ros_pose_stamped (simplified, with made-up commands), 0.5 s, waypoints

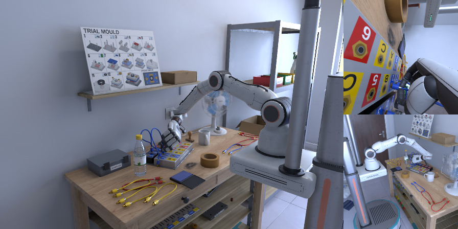R 676 106 70, 31 75 -59, -92 38 0, 0, tips 25 57 153, 26 79 156, 9 64 89, -15 61 80, -31 59 72. Base. Camera -311 1085 641, 65 -71 -25, -74 -67 0
pose: {position: {x: 0.6761, y: 0.1062, z: 0.0700}, orientation: {x: -0.495, y: 0.741, z: 0.252, w: 0.377}}
gripper: {position: 0.0000}
thumb: {thumb_x: 0.0248, thumb_y: 0.0570, thumb_z: 0.1532}
index: {index_x: 0.0262, index_y: 0.0791, index_z: 0.1558}
middle: {middle_x: 0.0093, middle_y: 0.0636, middle_z: 0.0892}
ring: {ring_x: -0.0145, ring_y: 0.0609, ring_z: 0.0796}
little: {little_x: -0.0309, little_y: 0.0590, little_z: 0.0724}
base: {forward: 0.0000, left: 0.0000, turn_left: 0.000}

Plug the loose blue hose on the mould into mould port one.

pose: {position: {x: 0.6768, y: 0.1041, z: 0.0712}, orientation: {x: -0.496, y: 0.741, z: 0.250, w: 0.379}}
gripper: {position: 0.0327}
thumb: {thumb_x: 0.0229, thumb_y: 0.0275, thumb_z: 0.1580}
index: {index_x: 0.0229, index_y: 0.1056, index_z: 0.1582}
middle: {middle_x: 0.0093, middle_y: 0.0622, middle_z: 0.1043}
ring: {ring_x: -0.0143, ring_y: 0.0575, ring_z: 0.0897}
little: {little_x: -0.0299, little_y: 0.0560, little_z: 0.0804}
base: {forward: 0.0000, left: 0.0001, turn_left: 0.000}
